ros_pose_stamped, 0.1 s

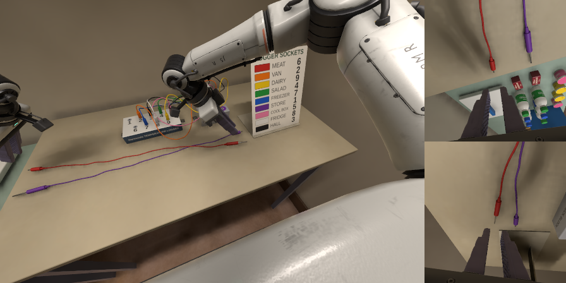R 467 -218 941, -11 -59 -80, 98 -18 0, 21. L 588 462 943, 11 58 -80, -98 19 1, 21. Base. Camera 143 -26 1303, 61 -22 -76, -34 -94 0
right_pose: {position: {x: 0.4671, y: -0.2179, z: 0.9414}, orientation: {x: 0.728, y: 0.607, z: -0.245, w: 0.204}}
right_gripper: {position: 0.0214}
left_pose: {position: {x: 0.5885, y: 0.4621, z: 0.9427}, orientation: {x: -0.602, y: 0.735, z: 0.201, w: 0.239}}
left_gripper: {position: 0.0206}
base: {forward: 0.0000, left: 0.0000, turn_left: 0.000}

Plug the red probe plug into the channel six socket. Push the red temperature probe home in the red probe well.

right_pose: {position: {x: 0.4673, y: -0.2170, z: 0.9204}, orientation: {x: 0.728, y: 0.608, z: -0.241, w: 0.204}}
left_pose: {position: {x: 0.5884, y: 0.4620, z: 0.9197}, orientation: {x: -0.603, y: 0.733, z: 0.199, w: 0.245}}
base: {forward: 0.0001, left: 0.0000, turn_left: 0.000}
